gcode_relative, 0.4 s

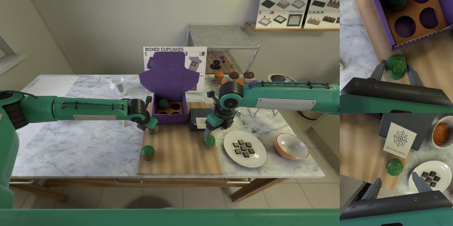R 470 -198 137, 0 1 -100, 52 -85 -1, 82. L 555 97 55, 30 -16 -94, -49 -87 0, 56. Base. Head 0 48. Camera 135 -1 633, 67 0 -74, 0 -100 0

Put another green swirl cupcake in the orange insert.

T2 G91 G1 X-0.7 Y-0.4 Z21.4 A0.0 B-0.1 C0.0 S53.6
